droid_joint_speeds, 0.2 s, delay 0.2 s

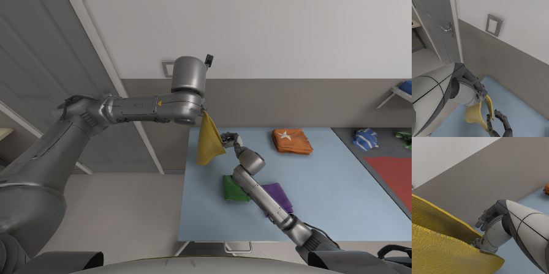R joints 7 21 -35 113 -12 -43 107, 612 -80 940, 45 76 -46, 87 -50 1, 26, tips 15 30 134, 25 71 135, 7 72 135, -12 72 132. L joints 72 36 -58 131 50 -113 166, 584 8 1167, 33 -53 -78, -54 -78 31, 0, tips 18 -48 134, 25 -57 135, 7 -56 135, -11 -51 131. Torso joints 801. Base. Head 0 48. Camera 134 0 1498, 67 0 -75, 0 -100 0

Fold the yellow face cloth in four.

[0.00, 0.00, 0.00, 0.00, 0.00, 0.00, 0.00, 0.75, 0.000, 0.000, 0.000, 0.000, 0.000, 0.000, 0.000, 0.000, 0.000, 0.000, 0.000, 0.000, 0.00, 0.00, 0.00, 0.00, 0.00, 0.00, 0.00, 1.00, 0.000, 0.000, 0.000, 0.000, 0.000, 0.000, 0.000, 0.000, 0.000, 0.000, 0.000, 0.000, 0.000, 0.000, 0.000, 0.00, 0.00, 0.00]
